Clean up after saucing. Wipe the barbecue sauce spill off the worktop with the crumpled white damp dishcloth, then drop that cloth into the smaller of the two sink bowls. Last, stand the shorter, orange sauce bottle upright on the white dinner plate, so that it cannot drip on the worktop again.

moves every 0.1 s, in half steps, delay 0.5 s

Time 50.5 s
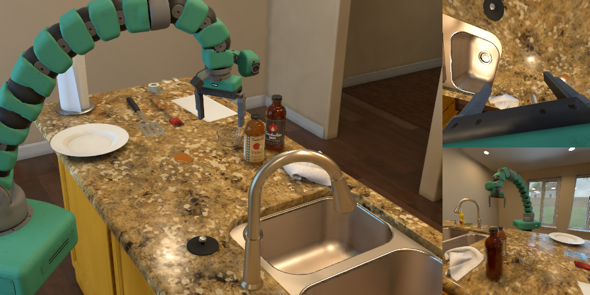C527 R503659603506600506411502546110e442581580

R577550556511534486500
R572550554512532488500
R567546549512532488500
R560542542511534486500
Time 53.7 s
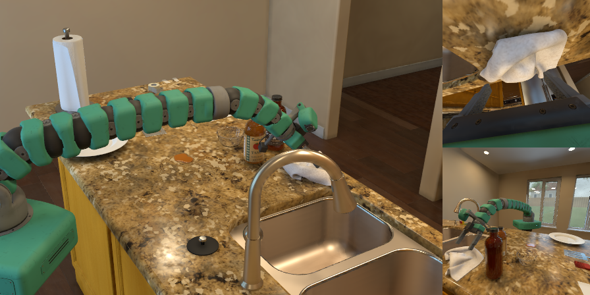C527 R570709650559576526459500591110e477649607

R502508499
R503510501
R503506501
R503506501
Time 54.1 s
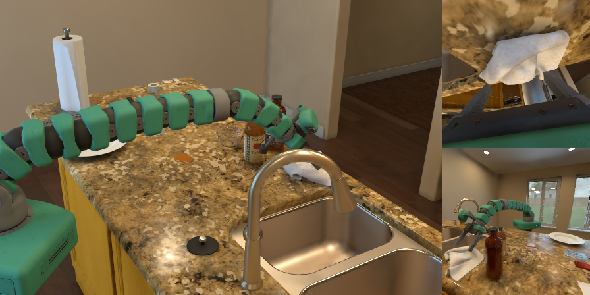C527 R571711650559576526459500591110e478651607

R503504501
R503504501
R502506499
R502508499
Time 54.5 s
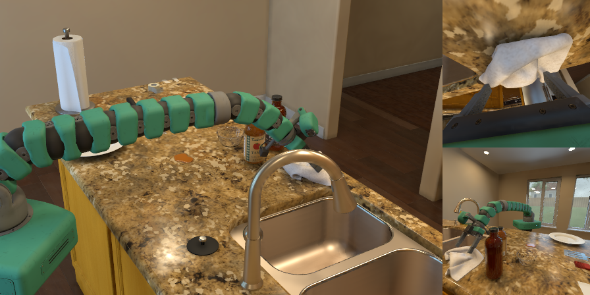C527 R571713650559576526459500591110e478653607

R503508501
R503508501
R502510499
R502510499
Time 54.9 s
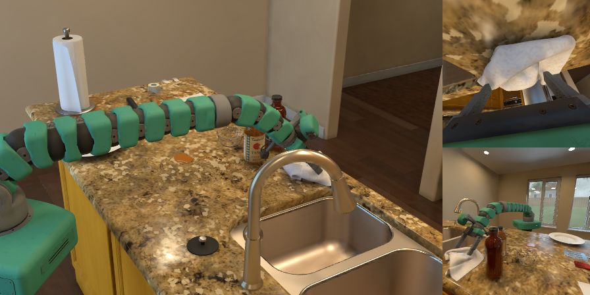C527 R572715651559576526459500591110e479656607

R502510499
R503508501
R502506499
R502506499
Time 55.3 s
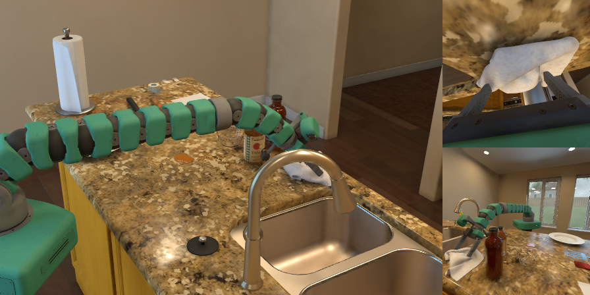C527 R572717651559576526459500591110e479659608

R502506499
R502510499
R500510500
R500498500
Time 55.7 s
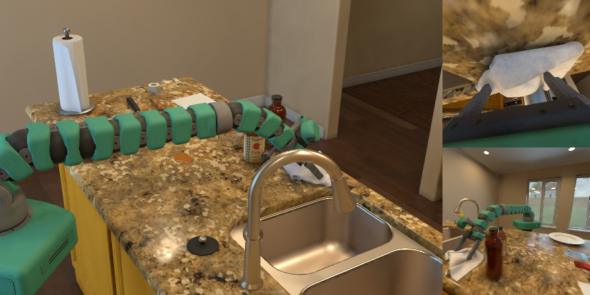C527 R573720651559576526459500591110e480662608

R500496500
hold
hold
hold
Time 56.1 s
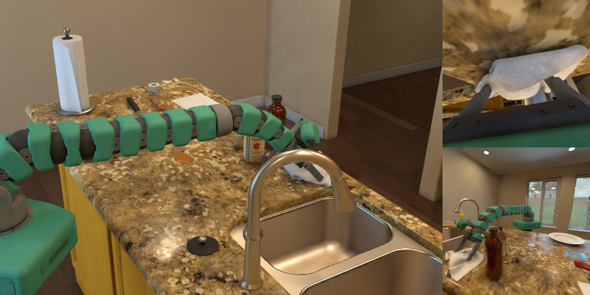C527 R573721651560576526459501591110e480664608

hold
R500498500502500499490
R500498500502500499490
R499498498501500502490
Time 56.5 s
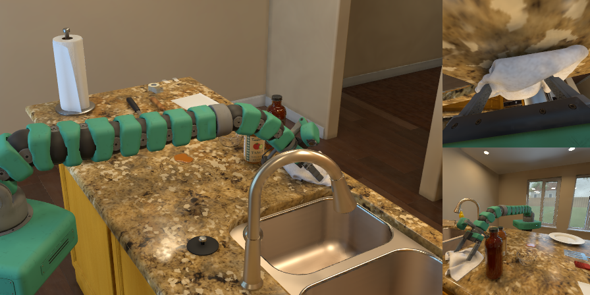C527 R573721651559576526459501591110e480664608

R497500499501500502490
R499498498500500500490
R500498500500500500490
R500502500501500502490
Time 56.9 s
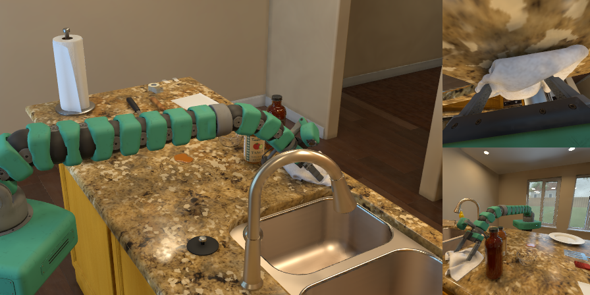C527 R573721651560575526459500591109e479663608

R500498500501500502490
hold
R500498500502500499490
R500498500502500499490
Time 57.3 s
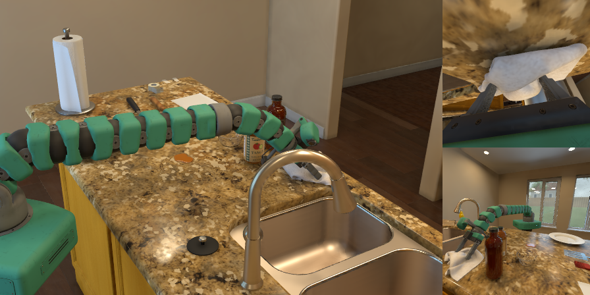C527 R573721651560576526459501591090e479663608

R500496500500500500490
R500498500500500500490
R500496500500500500490
R499498498500500500490
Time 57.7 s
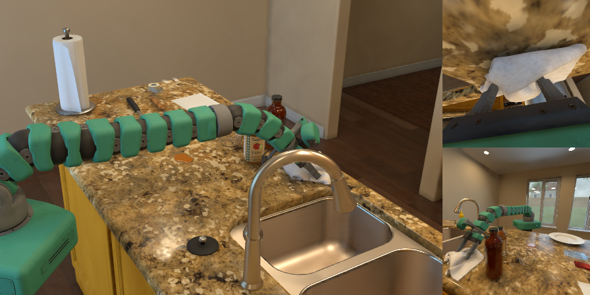C527 R573721651559576526459500591070e480664608

R500498500500500500490
R499496498502500499490
R500498500501500502490
R499496498500500500490
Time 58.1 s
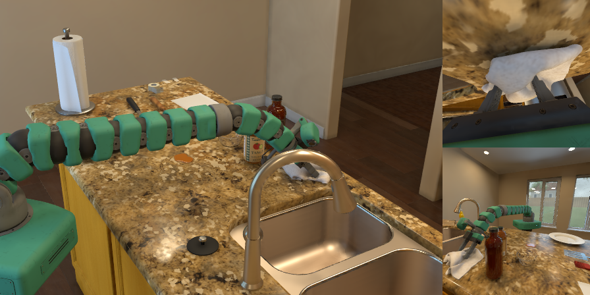C527 R573721651560576526459500591051e480663608

R500502500500500500490
R499496498500500500490
R499500498501500502490
R500496500500500500490
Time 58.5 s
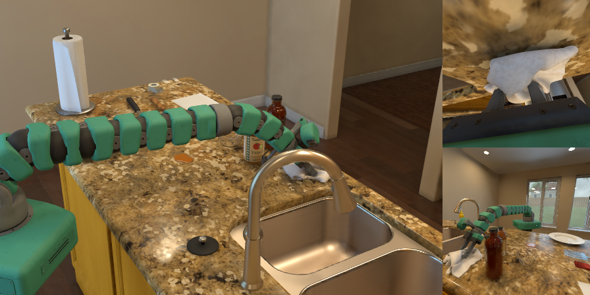C527 R573721651560576526459500591031e479663608

R500498500500500500492
R500498500500500500492
R499498498502500499493
R500498500502500499493
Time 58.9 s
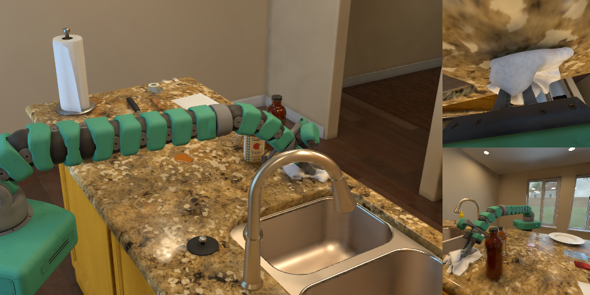C527 R573721651559576526459500591015e480663608

R499498498500500500494
hold
hold
hold
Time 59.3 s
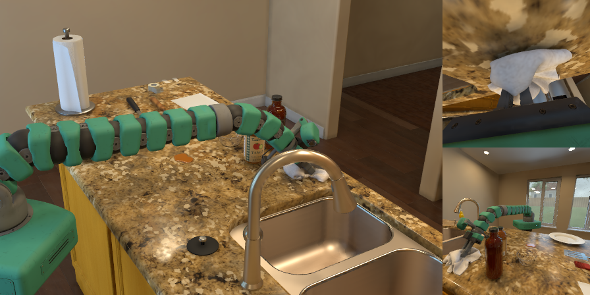C527 R573721651560576526460500591013e480664608

hold
R494484501501500502500
R488466503
R478436505500498504500
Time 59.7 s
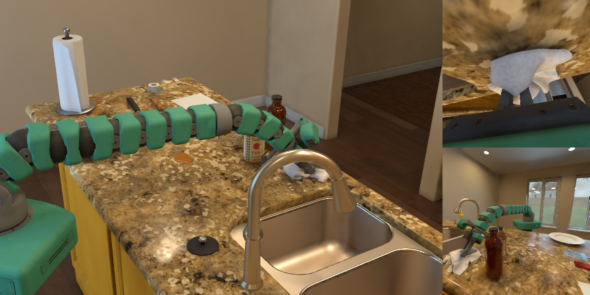C527 R573721651560576526460500591013e479663608

R475416507501498506500
R468394507
R465392509501500506500
R461386511499500507500
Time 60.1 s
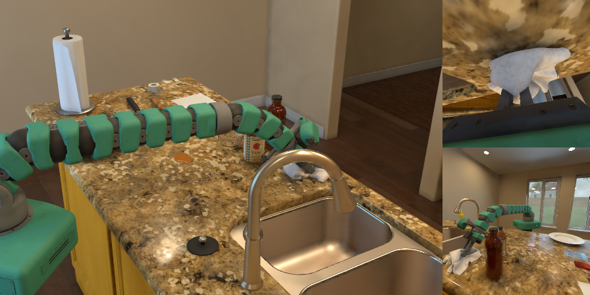C527 R572720651560576526460500591013e479661608

R457394506500498509500
R443400494500496509500e467404484
R428418479496492511500e460400474
R414440468490488513500
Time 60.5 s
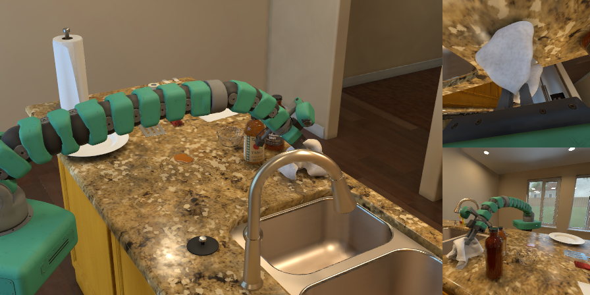C527 R567703652558577527459499591013e476645608

R404466461488484516500
R396486458487482519500
R391496460486480517500
R391498480484478518500
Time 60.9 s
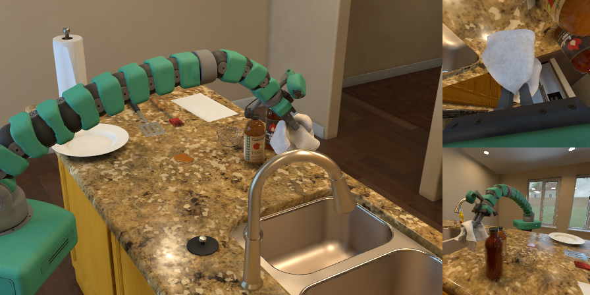C527 R556682652554580527458498591013e469625607

R392500502484478518500
R396502526482476519500
R397502543480474520500
R401504559480474520500
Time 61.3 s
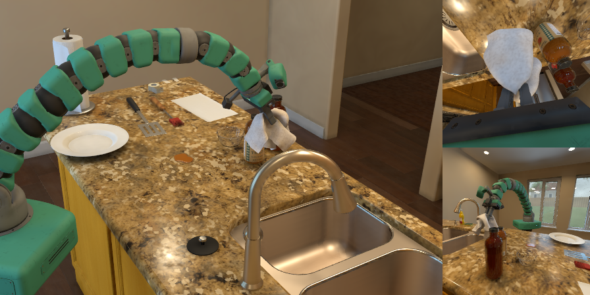C527 R536676644544586526448501586013e457606602

R402504565481474521500
R404502566482474519500
R405500568484474518500
R404504566484476518500
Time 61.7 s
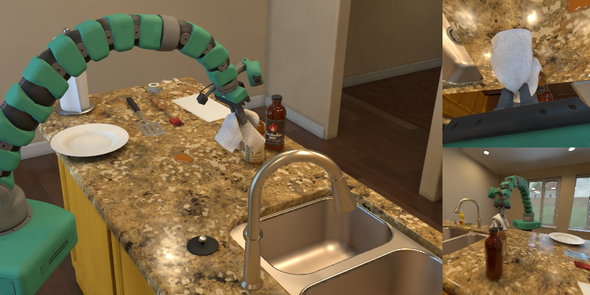C527 R514677645531593521436504577012e445596603

R409512562482476519500
R419524555484476518500
R434540544488478516500
R452560534494486511500
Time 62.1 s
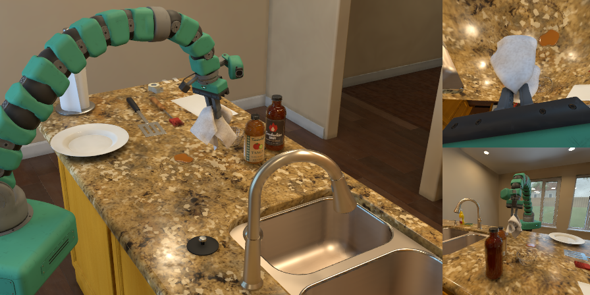C527 R494678658515598512423504564012e438596614

R464572527
R479586516
R489590505
R496590502
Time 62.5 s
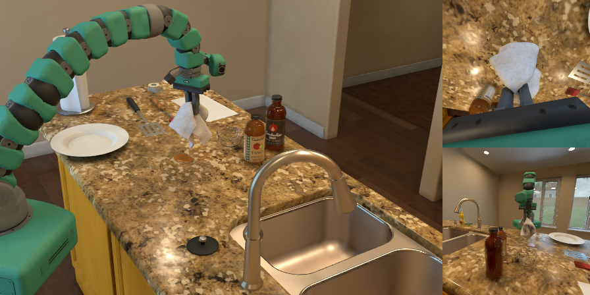C527 R477682670503600502414501550012e434599627

R498584501
R500566500
R499546498
R499522498
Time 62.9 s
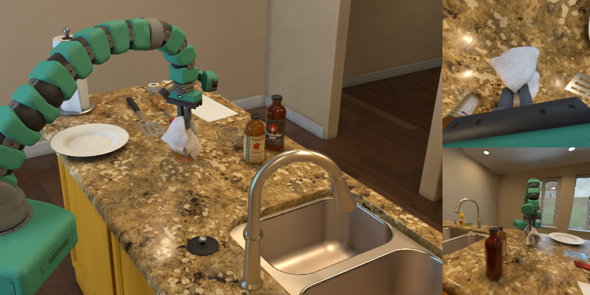C527 R470699675499600500412499547012e433608634

hold
hold
hold
hold
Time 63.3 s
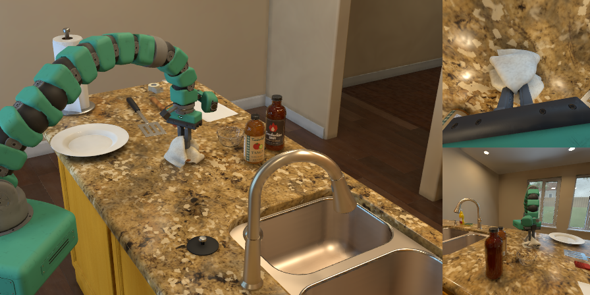C527 R470715675499600500412499547012e435617637

hold
hold
hold
hold
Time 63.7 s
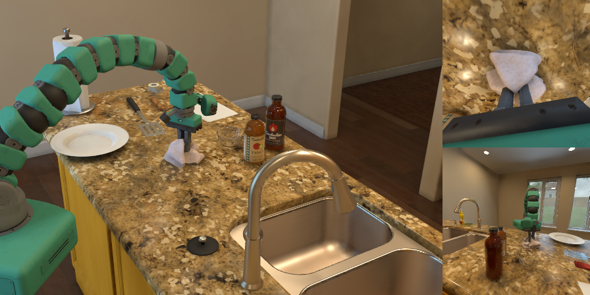C527 R470717675499600500412499547012e435619637

hold
hold
hold
hold
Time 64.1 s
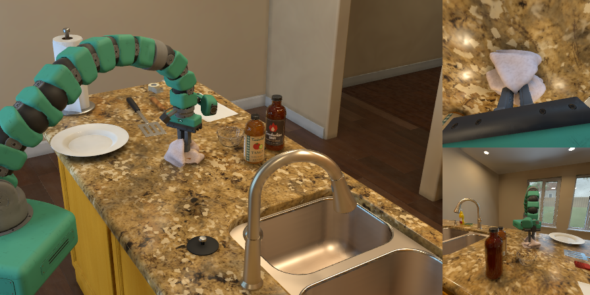C527 R470717675499600500412499547012e435619637

R496502502
R491506504
R486506502
R483506496
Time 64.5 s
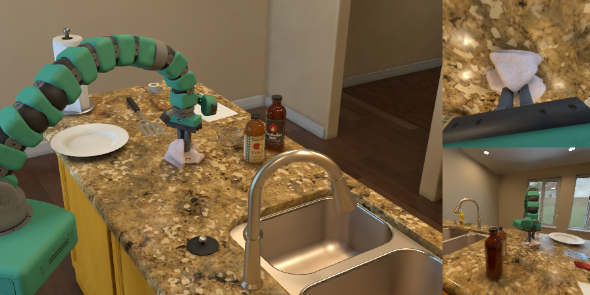C527 R470717675499600500412499547012e435619637

R488504488
R493504479
R502504475
R514504477498500501500
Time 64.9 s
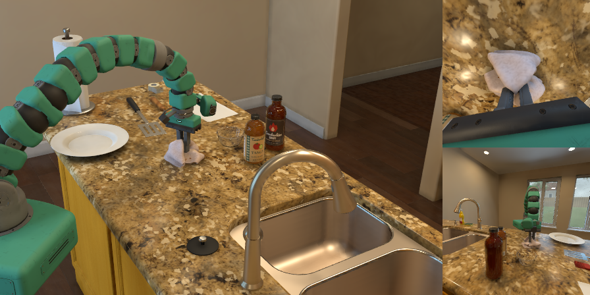C527 R469718675499600500412499547012e435619638

R527506486
R532506499
R529506516
R519506529
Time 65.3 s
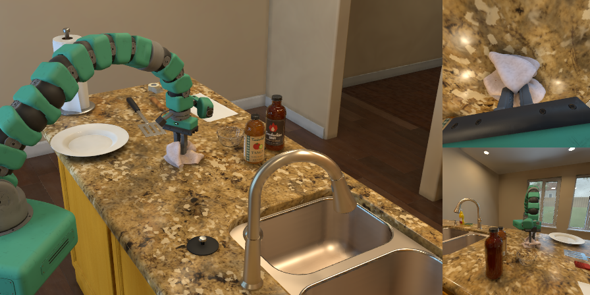C527 R467719673500600501412499547012e433618637

R501508537
R480508533
R461508521
R451508504
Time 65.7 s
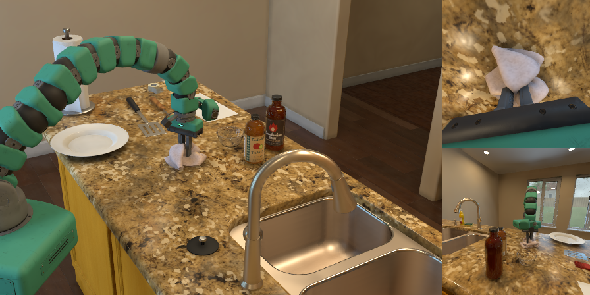C527 R472719672499600500412499547012e437619636

R456508480
R469508459
R490510448
R514508448
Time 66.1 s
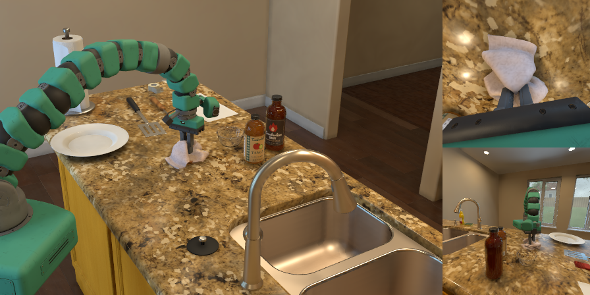C527 R471720678500600500412500547012e437623639

R538510462
R553508481
R556512508
R548510534
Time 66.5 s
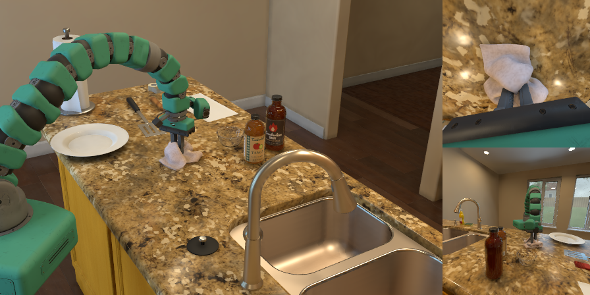C527 R464720674500600502412500547012e431618639

R521512552
R494510562
R463510551
R440512533
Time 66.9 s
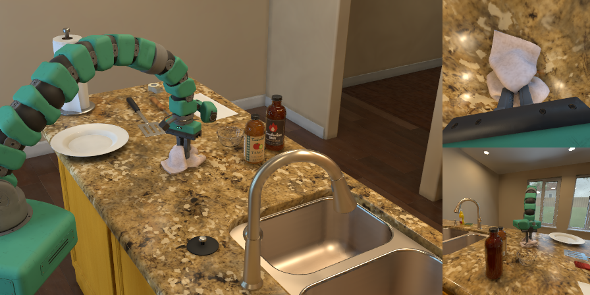C527 R471720669499600500412499547012e436618635

R431510497
R435510465
R458510440
R490510423
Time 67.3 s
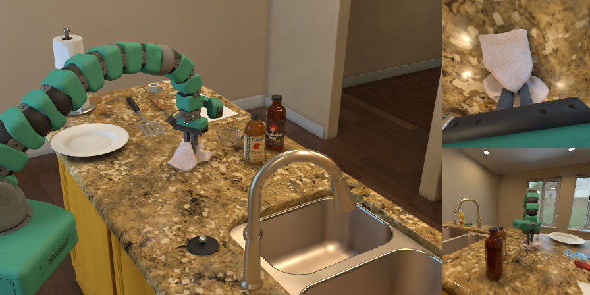C527 R474720679500600500412500547012e440624639

R528510429
R559510446
R575510482
R579510520
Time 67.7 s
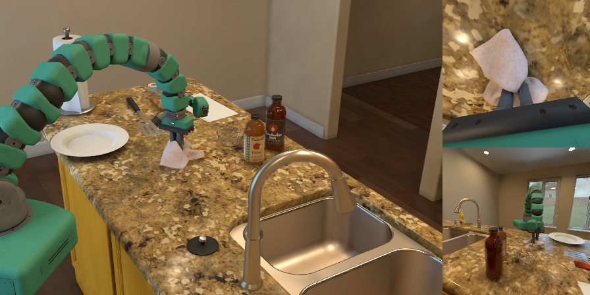C527 R462721677501600502412500547012e430619641

R557512556
R526512578
R483512580
R443512569
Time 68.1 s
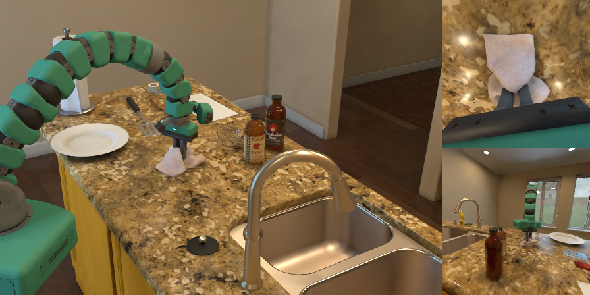C527 R469720666499600501412499547012e434616634

R415510531
R405512492
R422510447
R451510414
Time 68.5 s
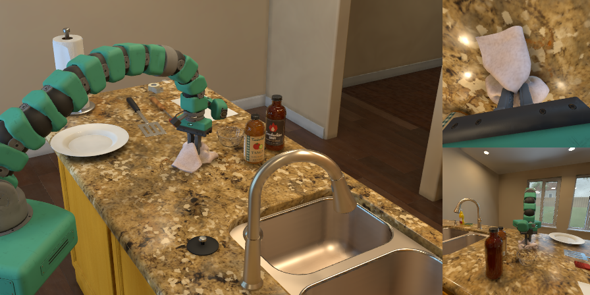C527 R478720677499600499412500547012e442625638

R499510402
R542510407
R582510442
R602510484
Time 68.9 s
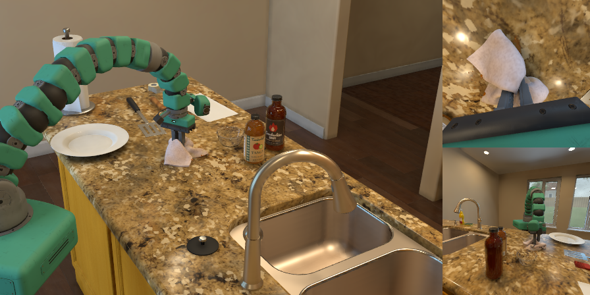C527 R463720681502600502412500547012e431621643

R594512531
R574512568
R531512591
R487512600
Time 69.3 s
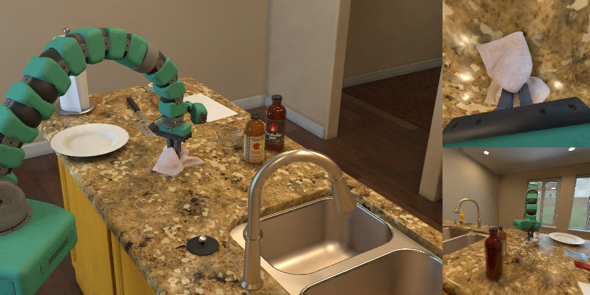C527 R464721664499600501412499547012e430614634

R442514582
R410512559
R395510514
R394510472
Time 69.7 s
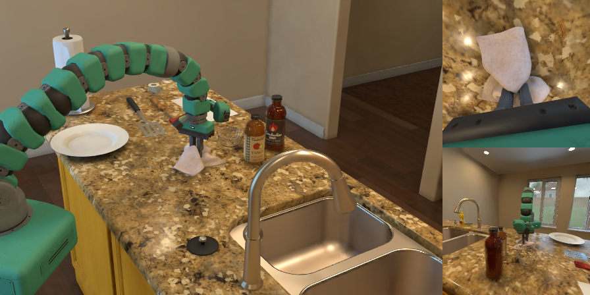C527 R481720672498600499412499547012e444624635

R415510430
R447510403
R491510395
R530510395
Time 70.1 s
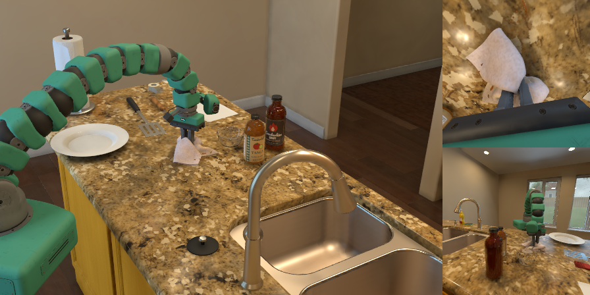C527 R469721687501600501412500547012e438627644

R568510416
R593510444
R606512484
R610510522
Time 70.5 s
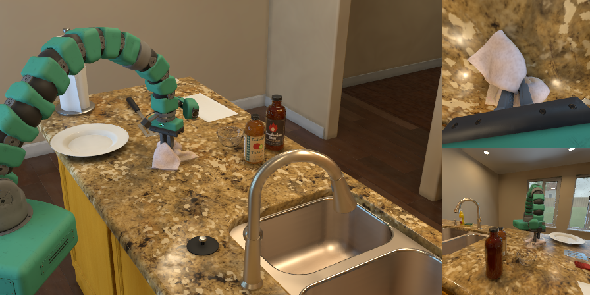C527 R455721673501600503412500547012e425615640

R588512557
R564512586
R525512602
R490514607
